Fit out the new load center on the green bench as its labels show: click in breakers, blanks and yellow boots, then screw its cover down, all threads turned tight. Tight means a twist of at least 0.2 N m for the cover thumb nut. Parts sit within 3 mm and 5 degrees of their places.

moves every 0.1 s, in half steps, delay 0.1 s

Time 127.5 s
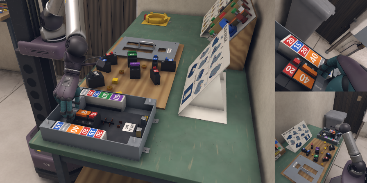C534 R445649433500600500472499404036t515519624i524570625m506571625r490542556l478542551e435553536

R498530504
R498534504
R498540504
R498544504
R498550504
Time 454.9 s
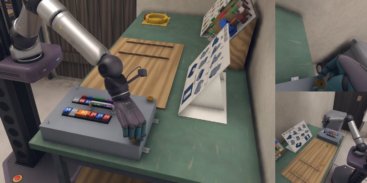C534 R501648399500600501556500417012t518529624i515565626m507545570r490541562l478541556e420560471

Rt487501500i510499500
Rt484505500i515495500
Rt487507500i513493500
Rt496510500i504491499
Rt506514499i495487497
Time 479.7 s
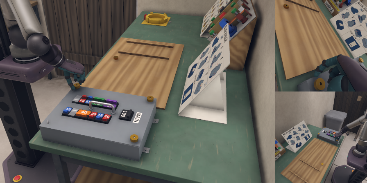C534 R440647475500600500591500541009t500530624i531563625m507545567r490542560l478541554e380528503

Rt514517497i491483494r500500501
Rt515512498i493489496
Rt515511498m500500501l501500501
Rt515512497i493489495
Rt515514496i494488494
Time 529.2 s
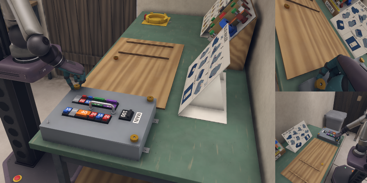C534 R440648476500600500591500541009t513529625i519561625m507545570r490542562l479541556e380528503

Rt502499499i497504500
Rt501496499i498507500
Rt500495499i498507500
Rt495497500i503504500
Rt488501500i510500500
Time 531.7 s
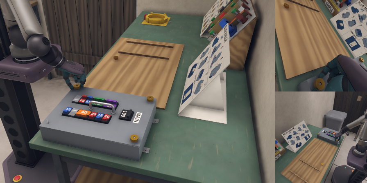C534 R440648475500600500591500541017t517525624i515568625m507545570r490542562l479541556e380528502

Rt484507500i514493500
Rt491509500i509492500
Rt502512499i500489498
Rt511515498i493485496
Rt514517497i491484494
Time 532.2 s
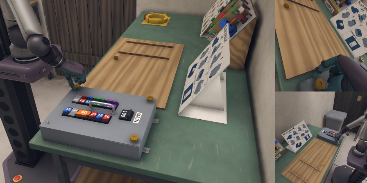C534 R440648475500600500591500540004t500533624i531559625m507545570r490542562l479541556e380528502

Rt515511498i493489496
Rt515511498
Rt515512497i493489495
Rt516514496
Rt516515495i494488494
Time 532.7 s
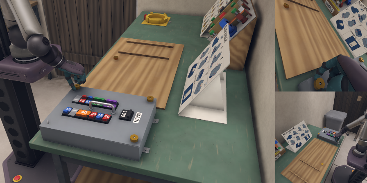C534 R440648475500600500591500541004t503533624i526557625m507545570r490542562l479541556e380528502

Rt517517494i495487494
Ri495487494
Ri496486494
Rt516519494
Rt511515496i499489496
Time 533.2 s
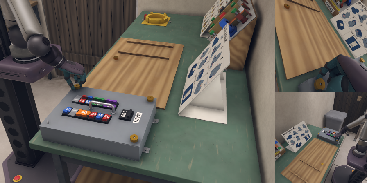C534 R440648475500600500591500541008t506530624i519561625m507545570r490542562l479541556e380528502

Rt510504499i498499499
Rt510496500i497507500
Rt510496500i498507500
hold
Rt501499500
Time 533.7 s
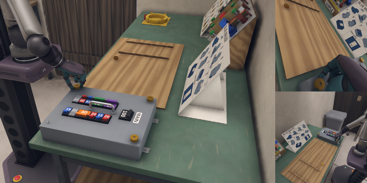C534 R440648475500600500591500541016t515525624i515567625m507545570r490542562l479541556e380528502

Rt499499500i501500500
Rt500501500i500499500
Rt499500500i500500501m500500502r500499501
Rt499500501r500498504l500500502
hold
Rt499495501i500506500m499500502
Rt500495500i500507500r500500501l500500501
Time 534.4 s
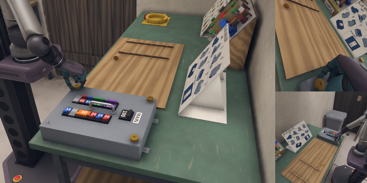C534 R440648475500600500591500540018t515524625i515569626m507545572r490540565l478540557e380528503

Ri500507499
Ri500502500m500499501l500499501
Ri500499500
hold
Rl501500501
hold
Rl501499501
R498496499
R498492499
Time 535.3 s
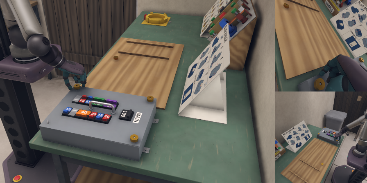C534 R440648475500600500591500540025t515519625i515575626m506544574r490540566l479539560e380528502

R498480499
R500464500
R500446500
R503434503
R513432510
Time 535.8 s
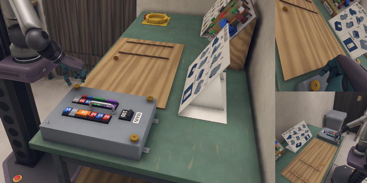C534 R440641475500600500591500541025t515519625i515575626m506544574r490540566l479539560e379527508

R531440520
R557454534
R582470551
R607482571
R616490588
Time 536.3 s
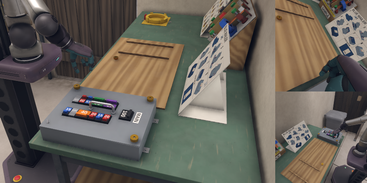C534 R451631481499600500591501540025t515519625i515575626m506544574r490540566l479539560e377526516

R617494602
R607496610
R595496618
R579498624
R564498628
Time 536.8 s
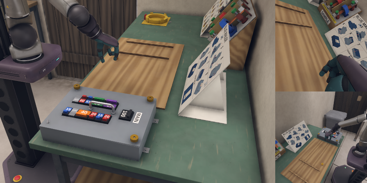C534 R475630504499600500591501541025t515519625i515575626m506544574r490540566l479539560e382527512

R547500632
R531504638
R518514643
R502530649501498498500
R488544646
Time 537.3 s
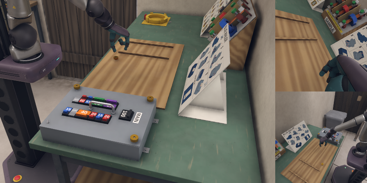C534 R484631533499600499591501541025t515519625i515575626m506544574r490540566l479539560e388527514

R475552636e542506529
R470556622e542506538
R467554610e539508550
R466550598e529508563
R466544588e519508572
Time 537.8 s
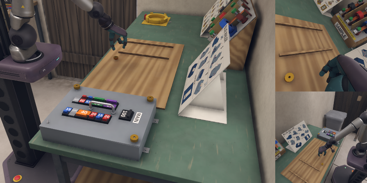C534 R479643560500600499591501541025t515519625i515575626m506544574r490540566l479539560e397528521

R469534570e509506569
R476524550e503504558
R483514528e500502535
R491506511e499502517
Re499502506
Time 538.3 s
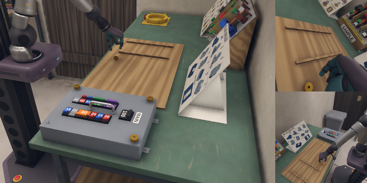C534 R474649572500600500591500541025t515519625i515575626m506544574r490540566l479539560e400529534

hold
hold
hold
hold
R496526498
R496554498
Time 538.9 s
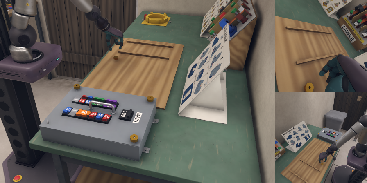C534 R474649573500600500591500541025t515519625i515575626m506544574r490540566l479539560e399530534

R496568498500502500500
R498560499
R499544497
R497532497
hold
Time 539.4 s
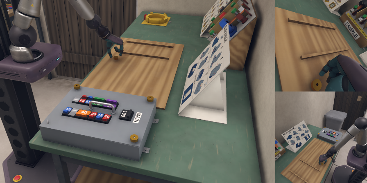C534 R474661573500600500591500541025t515519625i515575626m506544574r490540566l479539560e408534540

hold
hold
hold
Rt500506500i500494500
Rt500512500i500488500
Rt500506500i500493500
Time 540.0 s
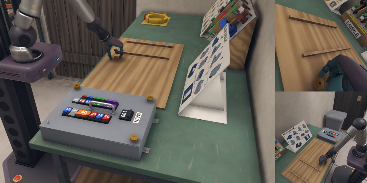C534 R474663573500600500591500540023t515521625i515573626m506544574r490540566l479539560e410535541

Rt500506499i500494499r500500499l500500499
Rt500509497i501491497m500500497r500500497l500500498
Rt500512497i501489497l501500497
Rm500500497r500500497
R498486499m500500497r500500497l501501497
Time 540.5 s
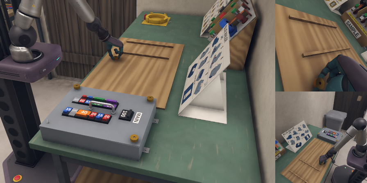C534 R474663573500600500591500540010t515529624i515565625m506544572r490540564l479539558e410535541

R498470499t501510497m500500497r500500497
R498446499m500500497r500500497l500500498
R498426499m500500497r500500497l500500498
R499410497
R499406497m500500497r500501497l500501498
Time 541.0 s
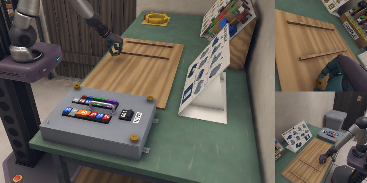C534 R474656573500600500591500540010t515530624i515565625m506544567r490540560l479539554e404532538

R499416497
R498434499
R496460498i502489497m500501498r499501499l500501499
hold
hold
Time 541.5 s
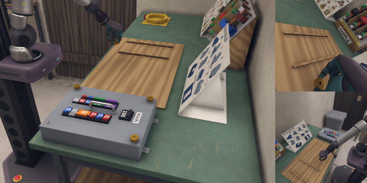C534 R474640573500600500591500540010t515530624i515565625m506544564r490541557l479541552e392527532

Rr500502499l500501499
hold
hold
R498486499
R499472497
R501458487
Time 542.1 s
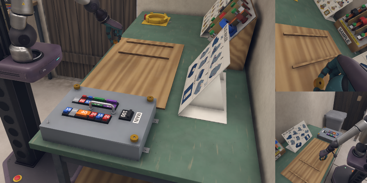C534 R474638573500600500591500540010t515530624i516565625m506545563r490543556l478542551e391527531

R505454469
R511460439t502509498
R517470411
R521480378
R521486352
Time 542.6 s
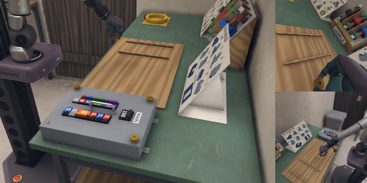C534 R476631562500600500591500540011t516529624i516564625m506545563r490543556l478542551e385526526

R518490335
R512494328
R504496327
R497496328
R487498330498498499500
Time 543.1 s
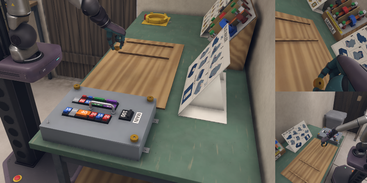C534 R479629527500600500592500540011t516529624i516564625m506545563r490543556l478542551e384526522

R478498335
R469498338
R461498341
R453498344
R445500347
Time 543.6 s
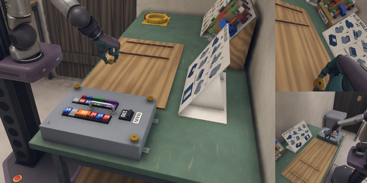C534 R474629492500600500591500541011t516529624i516564625m506545563r490543556l478542551e388527516

R435502349
R427506352
R419512355e526516446
R412516357e527520440
R402520361
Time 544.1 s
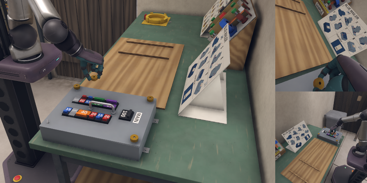C534 R460630460500600500591500541011t516529624i516564625m506545563r490543556l478542551e393529506

R394524364
R387526370
R386528376
R392524392
R406520411
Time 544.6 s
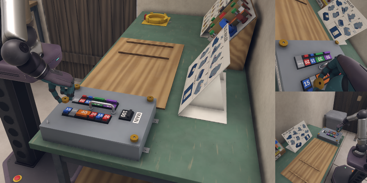C534 R437636432500600500591500541011t516529624i516564625m506545563r490543556l478542551e395535490

R429512438
R451508461
R473502482
hold
hold
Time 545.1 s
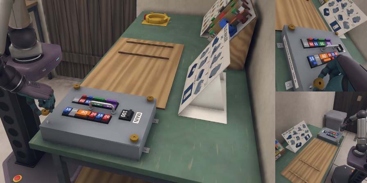C534 R424638420500600500591500541011t516529624i516564625m506545563r490543556l478542551e394540480

R499500502
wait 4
R500498504
hold
hold
hold
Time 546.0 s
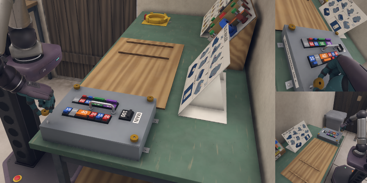C534 R425638421500600500591500541011t516529624i516564625m506545563r490543556l478542551e394540480

hold
Rt501515496i502486496
R499502502501500498500i502485495
R499506502t501516495i502484495
R500510500
R498512499
R498512499
R499510502
